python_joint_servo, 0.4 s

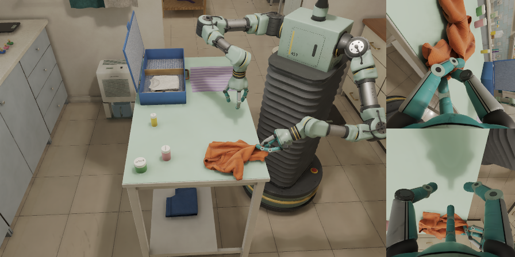R joints 98 37 -103 118 -118 96 126, 436 -150 947, 0 0 -100, -26 97 0, 59, tips 0 -38 147, 33 19 147, -33 19 147. L joints 37 41 -54 109 -151 43 12, 571 79 876, 63 -62 -48, 44 -23 87, 26, tips 0 -13 139, 2 23 139, 27 -5 131. Torso joints 375. Base. Camera 1492 515 1855, -56 -50 -66, -67 75 -1
right.servo_j([1.705, 0.643, -1.790, 2.051, -2.052, 1.671, 2.201])
right.gripper.move(0.059)
right.move_thumb(0.000, -0.038, 0.147)
right.move_index(0.033, 0.019, 0.147)
right.move_middle(-0.033, 0.019, 0.147)
left.servo_j([0.643, 0.708, -0.949, 1.904, -2.644, 0.744, 0.213])
left.gripper.move(0.026)
left.move_thumb(0.000, -0.013, 0.139)
left.move_index(0.002, 0.023, 0.139)
left.move_middle(0.027, -0.005, 0.131)
torso.move(0.375)
base.move(0.000, 0.000, 0.000)

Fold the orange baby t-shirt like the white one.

right.servo_j([1.706, 0.642, -1.789, 2.056, -2.054, 1.673, 2.207])
right.move_thumb(0.000, -0.038, 0.146)
left.servo_j([0.597, 0.742, -0.917, 1.945, -2.660, 0.710, 0.232])
left.gripper.move(0.050)
left.move_thumb(0.000, -0.026, 0.127)
left.move_index(-0.034, 0.019, 0.111)
left.move_middle(0.031, 0.018, 0.116)
